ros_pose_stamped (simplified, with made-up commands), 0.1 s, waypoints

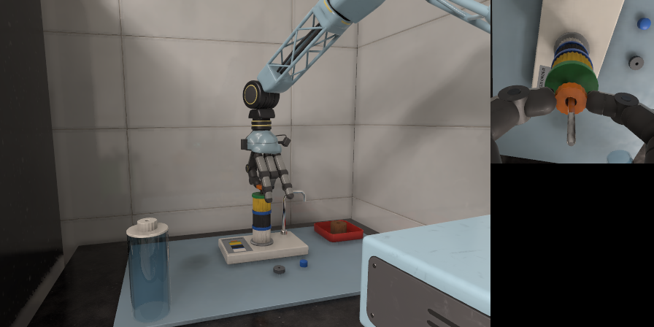R 843 28 210, 0 0 -100, -100 -8 0, 26, tips 0 -27 157, 30 108 170, 0 22 160, -30 95 177. Camera -33 414 415, 93 -35 -13, -36 -93 -1
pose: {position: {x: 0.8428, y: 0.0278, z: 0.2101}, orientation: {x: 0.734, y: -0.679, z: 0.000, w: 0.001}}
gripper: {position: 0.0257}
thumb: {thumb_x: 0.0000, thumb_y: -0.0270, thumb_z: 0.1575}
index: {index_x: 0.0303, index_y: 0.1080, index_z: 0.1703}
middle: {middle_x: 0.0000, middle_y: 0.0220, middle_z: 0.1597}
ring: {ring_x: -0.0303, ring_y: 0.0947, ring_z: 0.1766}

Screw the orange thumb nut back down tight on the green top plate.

pose: {position: {x: 0.8418, y: 0.0272, z: 0.2008}, orientation: {x: 0.734, y: -0.679, z: 0.000, w: 0.000}}
gripper: {position: 0.0112}
thumb: {thumb_x: 0.0000, thumb_y: -0.0221, thumb_z: 0.1555}
index: {index_x: 0.0303, index_y: 0.1080, index_z: 0.1704}
middle: {middle_x: 0.0000, middle_y: 0.0143, middle_z: 0.1567}
ring: {ring_x: -0.0303, ring_y: 0.0946, ring_z: 0.1767}
